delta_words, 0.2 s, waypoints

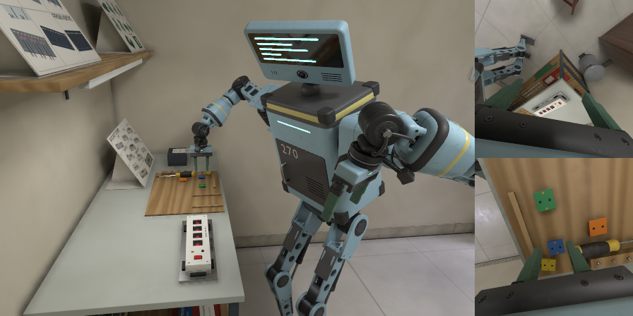R -176 641 1546, 0 100 0, -99 0 -13, 45. L 242 352 639, -17 97 19, -74 0 -67, 110. Base. Camera 715, 1 35 94, 100 -2 0

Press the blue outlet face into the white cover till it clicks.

R left 2 away 21 tipaway 0 L right 0 B500500500
